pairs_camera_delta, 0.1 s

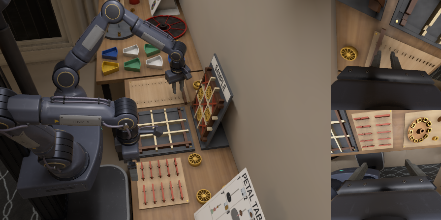R -103 166 1008, 3 70 72, 13 71 -69, 110. L 61 -98 1514, 3 69 72, -91 33 -27, 26. Base. Camera 1073, -3 -70 -72

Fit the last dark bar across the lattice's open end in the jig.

R: position x=+0 y=+0 z=+0 rotation rx=-0.1 ry=+0.0 rz=+0.0 | L: position x=+10 y=-26 z=+27 rotation rx=+0.3 ry=+5.9 rz=+6.1 | base forward=+0 left=+0 turn_left=+0.0
